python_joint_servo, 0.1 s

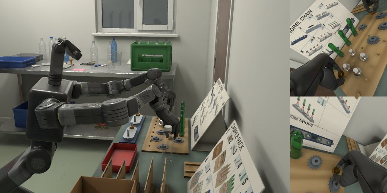R joints 112 34 -97 93 -116 95 -82, 603 -196 911, 1 1 -100, 76 -65 0, 9, tips 15 29 124, 15 62 126, 7 44 67, -10 40 59, -21 40 54. L joints 88 31 -52 72 74 -79 -9, 657 159 927, 0 0 -100, -73 68 0, 9, tips 15 -28 124, 15 -61 125, 7 -44 66, -10 -41 58, -21 -41 53. Torso joints 177. Base. Camera 310 -1473 1475, 13 95 -27, 99 -13 1
right.servo_j([1.963, 0.590, -1.696, 1.627, -2.031, 1.652, -1.428])
right.gripper.move(0.009)
right.move_thumb(0.015, 0.029, 0.124)
right.move_index(0.015, 0.062, 0.126)
right.move_middle(0.007, 0.044, 0.067)
right.move_ring(-0.010, 0.040, 0.059)
right.move_little(-0.021, 0.040, 0.054)
left.servo_j([1.531, 0.534, -0.913, 1.259, 1.299, -1.376, -0.157])
left.gripper.move(0.009)
left.move_thumb(0.015, -0.028, 0.124)
left.move_index(0.015, -0.061, 0.125)
left.move_middle(0.007, -0.044, 0.066)
left.move_ring(-0.010, -0.041, 0.058)
left.move_little(-0.021, -0.041, 0.053)
torso.move(0.177)
base.move(0.000, 0.000, 0.000)

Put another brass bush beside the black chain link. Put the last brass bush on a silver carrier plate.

right.servo_j([1.998, 0.611, -1.665, 1.807, -1.982, 1.728, -1.358])
right.gripper.move(0.000)
right.move_thumb(0.016, 0.043, 0.120)
right.move_index(0.017, 0.048, 0.121)
right.move_middle(0.007, 0.044, 0.065)
right.move_ring(-0.010, 0.041, 0.057)
right.move_little(-0.021, 0.040, 0.052)
left.servo_j([1.491, 0.608, -0.904, 1.511, 1.268, -1.416, 0.046])
left.gripper.move(0.000)
left.move_thumb(0.016, -0.042, 0.121)
left.move_index(0.017, -0.047, 0.121)
left.move_middle(0.007, -0.044, 0.064)
left.move_ring(-0.011, -0.042, 0.057)
left.move_little(-0.021, -0.041, 0.051)
